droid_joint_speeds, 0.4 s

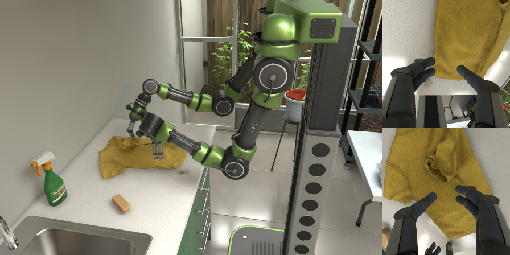R joints -17 30 84 27 -78 132, 673 7 244, 16 0 -99, -42 -91 -7, 35, tips 0 -27 146, 12 26 147, -12 26 147. L joints 1 10 109 53 -98 120, 532 107 232, 6 -23 -97, 21 -95 24, 41, tips 0 30 146, 12 -29 147, -12 -29 146. Torso joints 685. Base. Camera 104 1168 994, 22 -84 -50, -97 -23 -5

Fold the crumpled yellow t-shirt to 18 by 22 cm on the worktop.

[-0.06, -0.23, 0.40, 0.09, -0.32, -0.05, 0.72, 0.000, 0.000, 0.000, 0.000, 0.000, 0.000, 0.000, 0.000, 0.000, 0.17, 0.22, -0.27, -0.23, 0.01, -0.02, 0.65, 0.000, 0.003, 0.000, 0.000, -0.003, 0.000, 0.000, -0.003, 0.000, 0.000, 0.000, 0.000, 0.000]
